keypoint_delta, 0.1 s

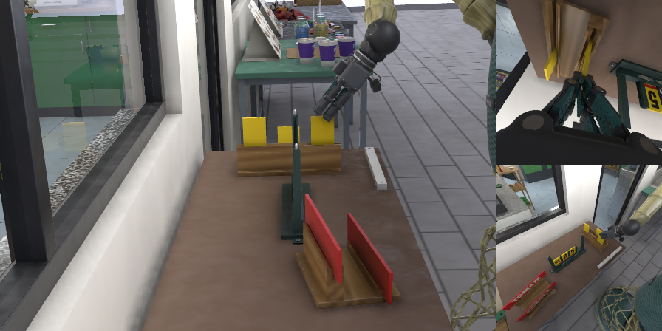R 178 446 1774, -62 79 3, -5 0 -100, 5. Camera 611, -1 31 95, 100 4 0

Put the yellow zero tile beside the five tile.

R500497500500499494501499504
